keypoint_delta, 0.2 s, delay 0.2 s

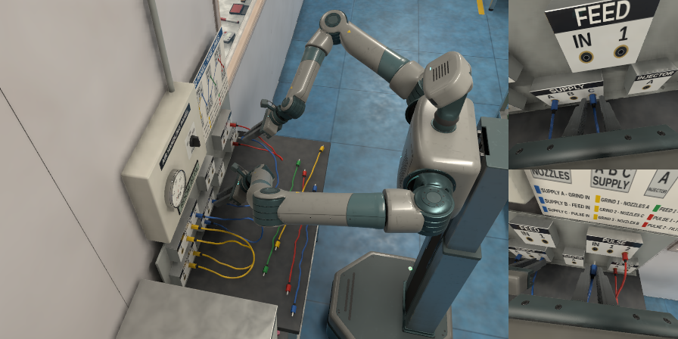R -86 1287 1294, -69 71 14, 21 1 98, 16. L -203 1430 1094, -69 71 16, 23 1 97, 30. Base. Camera 1515, -3 75 66, 100 4 0

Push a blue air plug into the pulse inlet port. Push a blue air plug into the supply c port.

R472523506501499514495498485 L557423487500499500500499500 B500500500
